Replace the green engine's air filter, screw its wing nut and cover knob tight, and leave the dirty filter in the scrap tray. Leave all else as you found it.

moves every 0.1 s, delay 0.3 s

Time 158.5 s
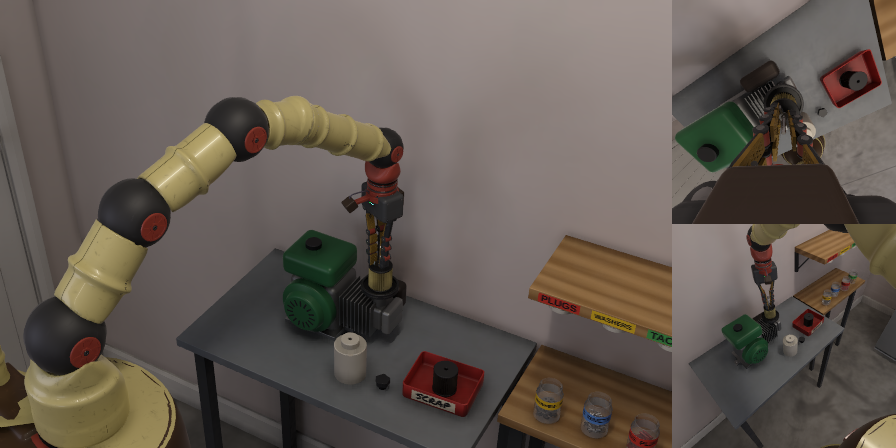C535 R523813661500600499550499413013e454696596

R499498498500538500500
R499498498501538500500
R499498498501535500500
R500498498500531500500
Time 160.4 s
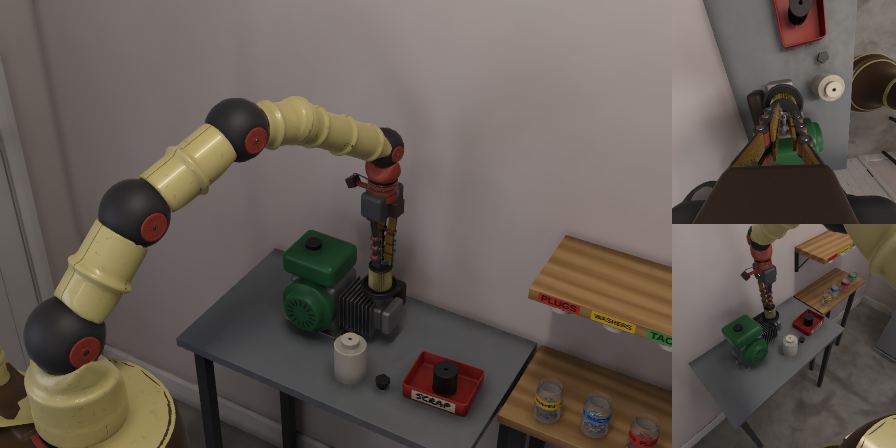C535 R523813661500600499438499421014e454696596

hold
R500498498
hold
R500497498
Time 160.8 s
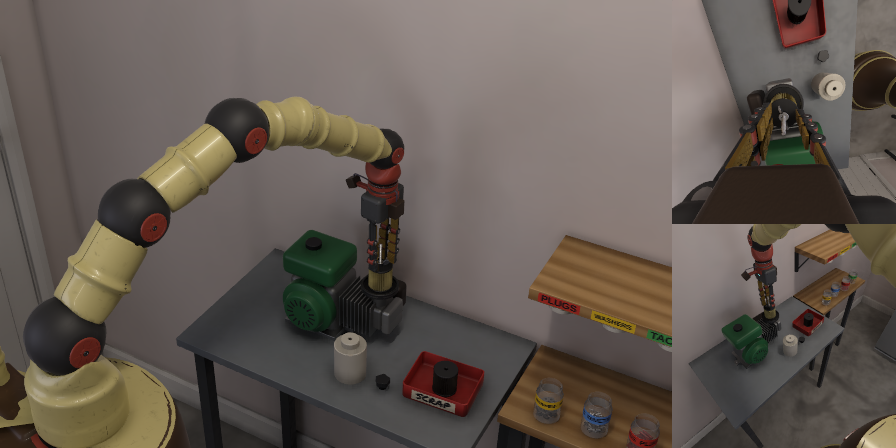C535 R523813661500600500437500422039e454696595

R500491499
R499482498
R498467497500498499500
R496456492500494500500
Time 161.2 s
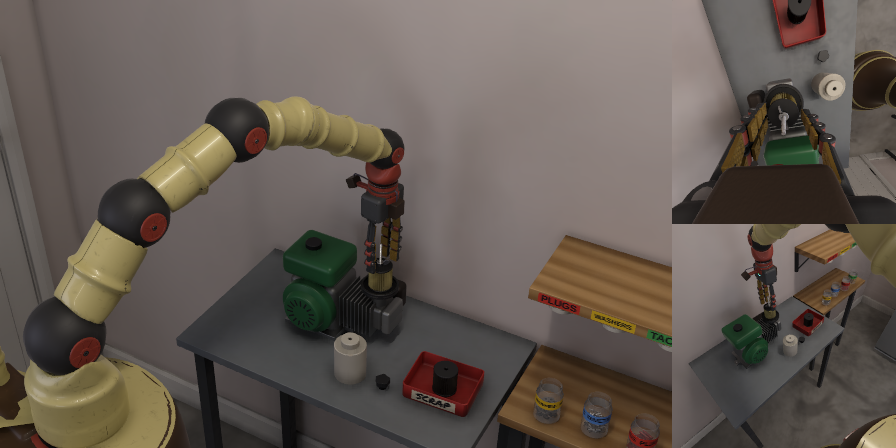C535 R523813661500600500437500422056e454696595

R488456480500485500500
R481468467500477500500
R475492458500472500500
R474516455499470501500
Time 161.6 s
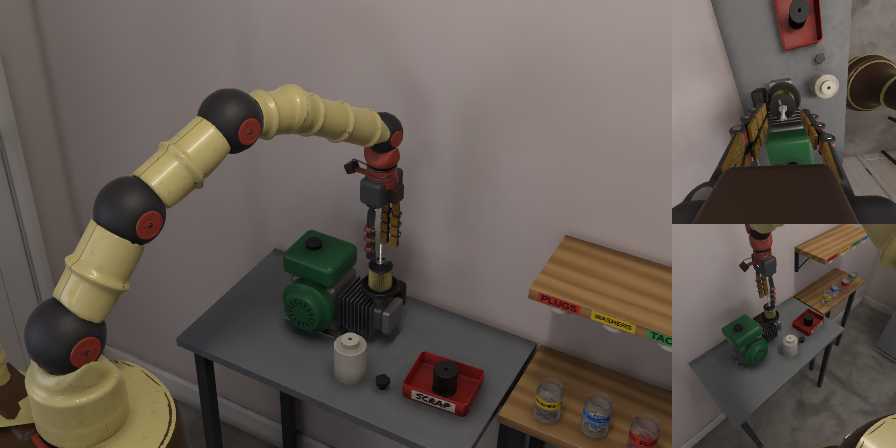C535 R522804660500600500439501421056e451689592

R477538461499470501500
R483548470499470501500
R487556477499470500500
R490557483500470500500
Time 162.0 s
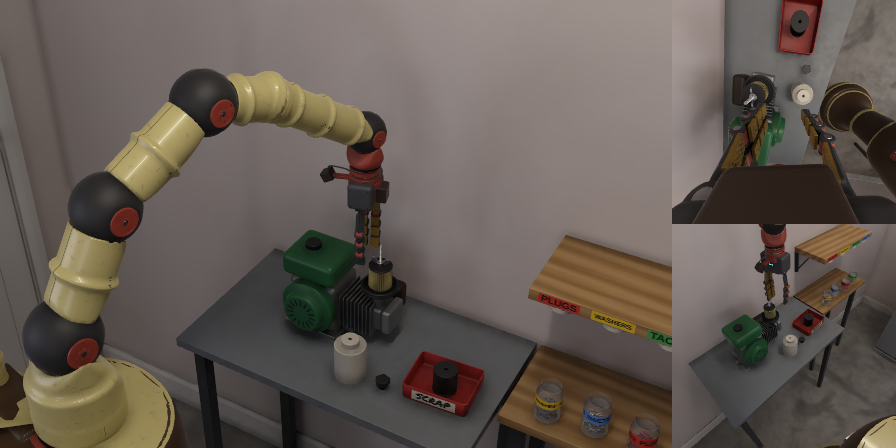C535 R513795646501600501470501405056e443676582

R493553489500474500500
R495546493500479500500
R498533496500487499500
R498520497500495499500
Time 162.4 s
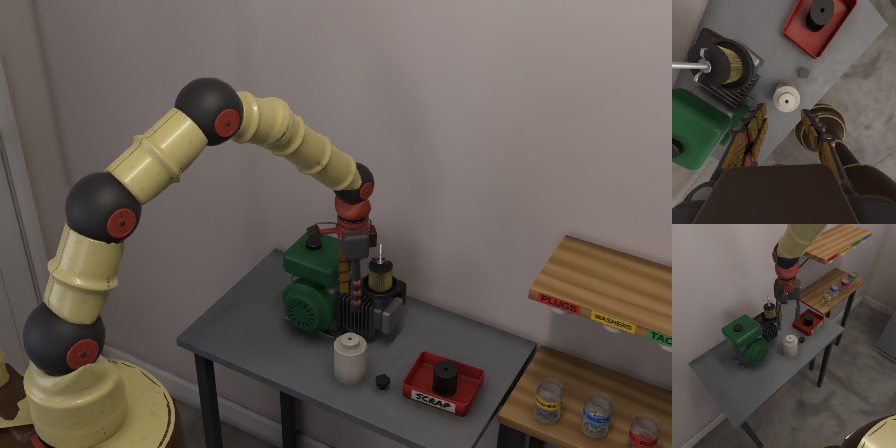C535 R506821634500600500520500402056e446681582

R499507499
R500500499501500500500
R500498499
hold
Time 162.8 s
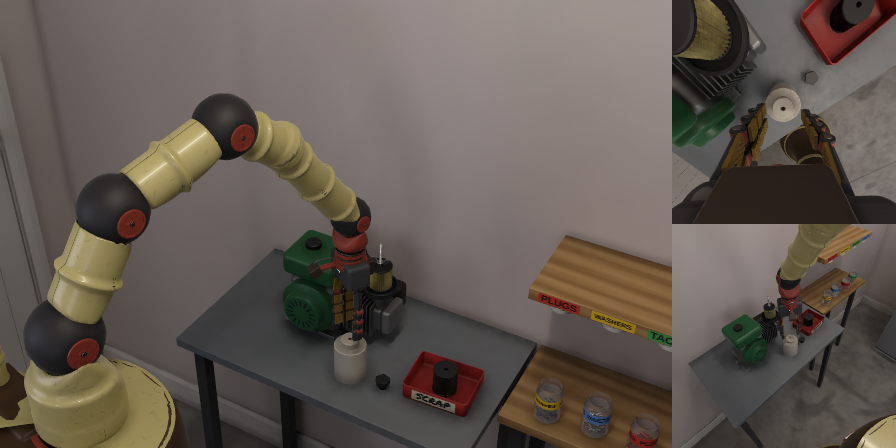C535 R505837632500600499540499409056e451690586

R500499499
R501503500
R501509500
R501514500
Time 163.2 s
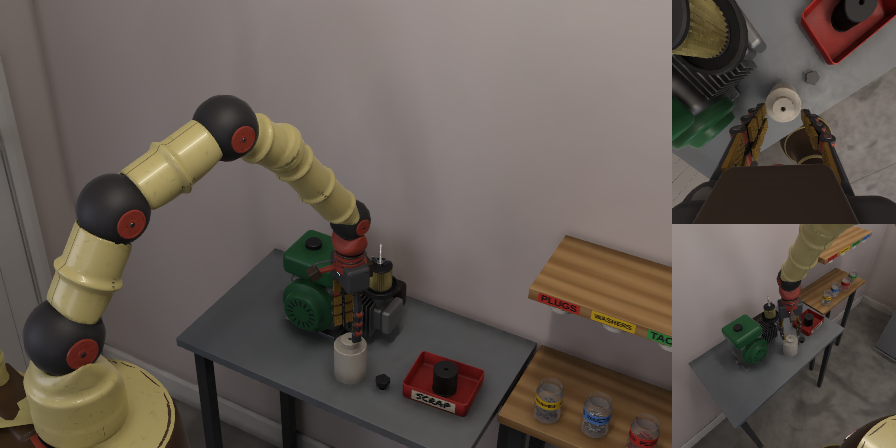C535 R505837632500600500541500409056e451690586

R500516499
R500513499
R499508499
hold
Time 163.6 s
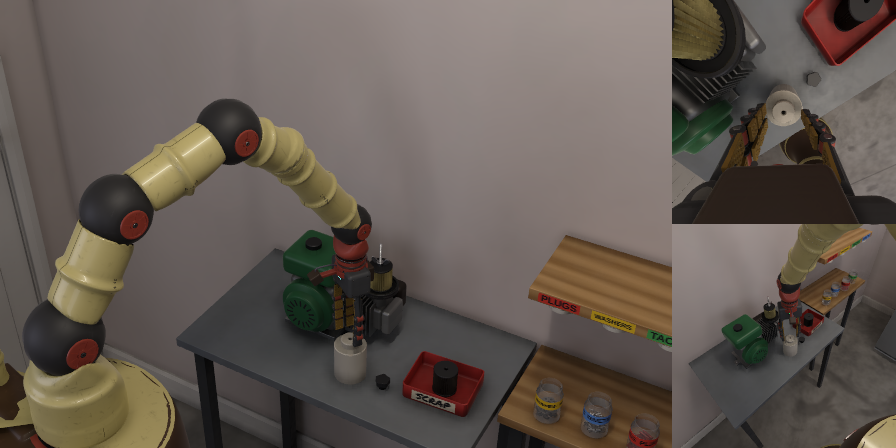C535 R505840632500600500540500409056e452693587

R499499498
hold
hold
R500498499500500500474
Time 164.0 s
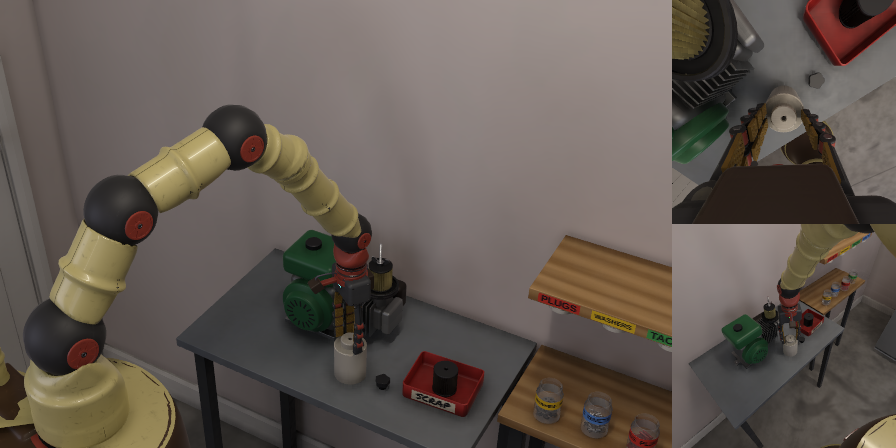C535 R505846633500600500540500409056e454696588

hold
hold
hold
hold
hold
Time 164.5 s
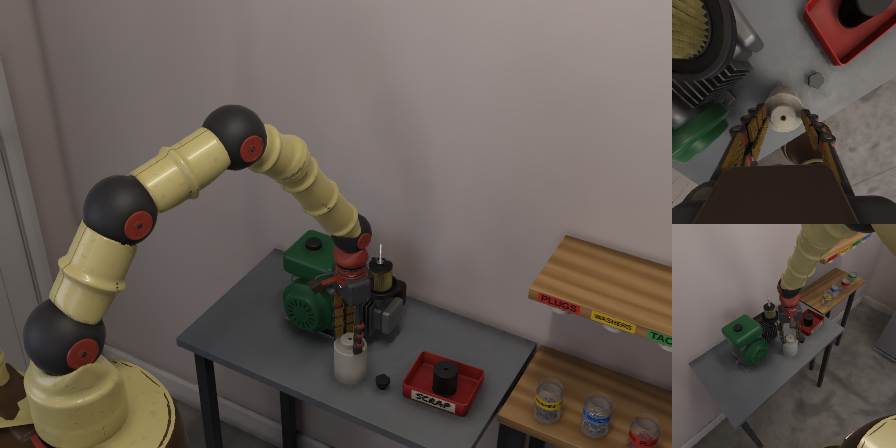C535 R505846632500600500540500409056e454696588

hold
hold
hold
hold
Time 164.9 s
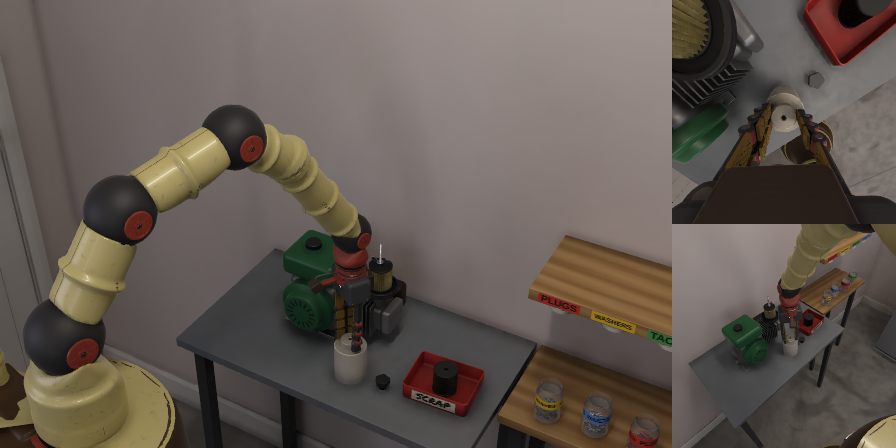C535 R505846632500600500540500409040e454696588

R500498499
R500492499
R500484499500499500500
R500469500500497500500
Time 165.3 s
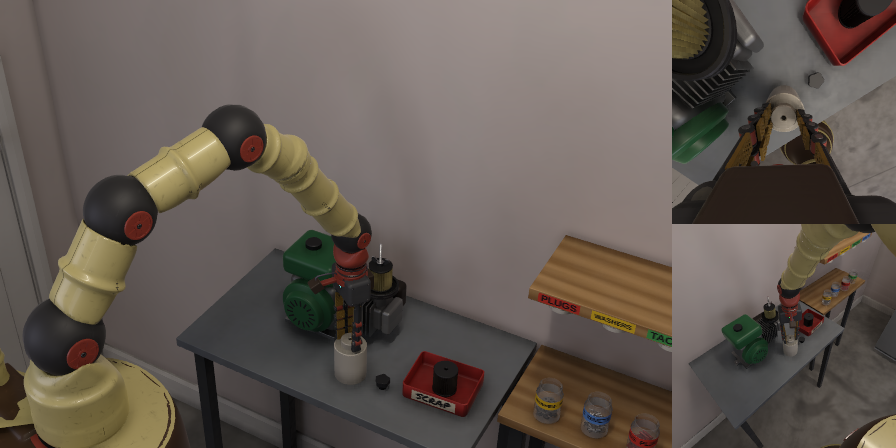C535 R505846632500600500540500409040e454696588

R500457500500493500500
R501446502500486500500
R502441504500480500500
R504440506500477500500
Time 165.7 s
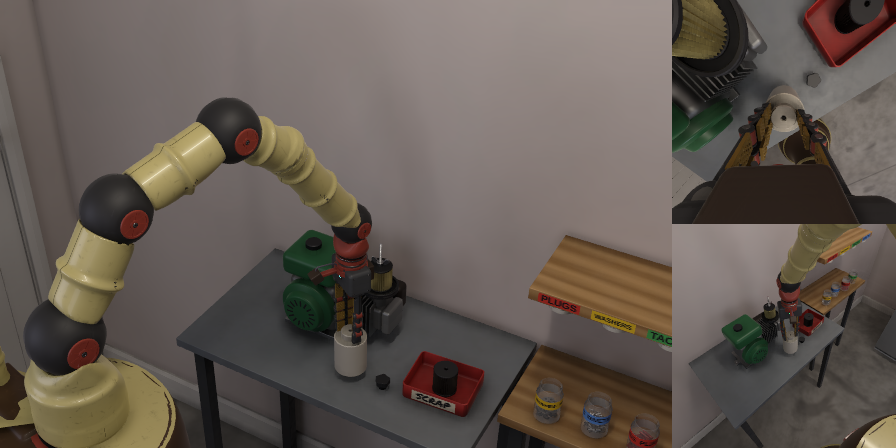C535 R505840632500600500542500409040e452692587

R506440509500476501500
R508441512499476501500
R509442514500476500500
R511443517500477500500
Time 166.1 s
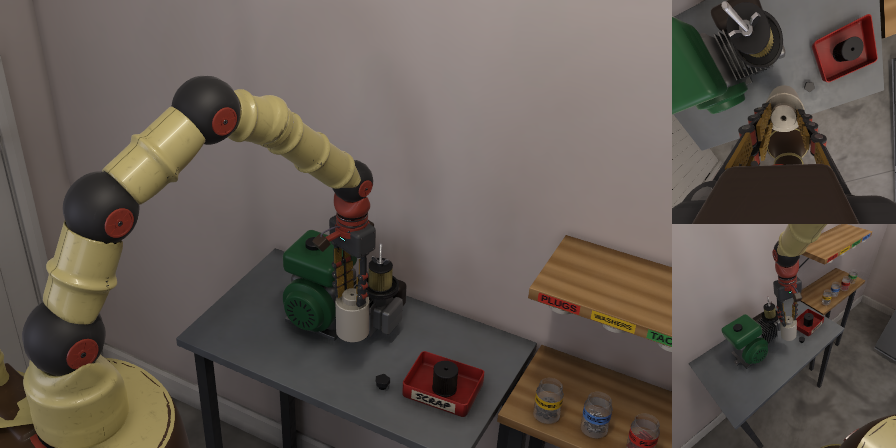C535 R507813635500600500568500427040e445679581

R512444520500477500500
R515447524500476500500
R517452527500477500500
R519461531500479500500
